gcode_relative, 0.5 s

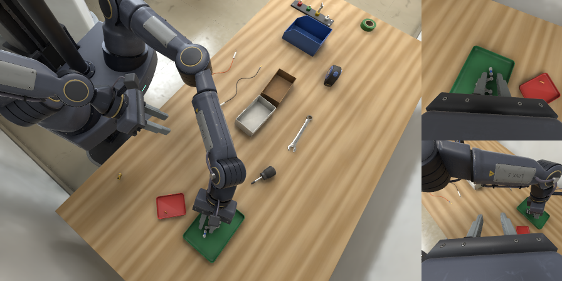R 384 -89 208, 64 32 -69, 61 -77 20, 40. L 610 -261 38, 6 -57 -82, -99 -11 0, 22. Camera 593 -285 772, -12 35 -93, 89 45 5

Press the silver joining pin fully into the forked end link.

T2 G91 G1 X-20.0 Y54.6 Z61.7 A-0.4 B-0.2 C0.0 S45.1
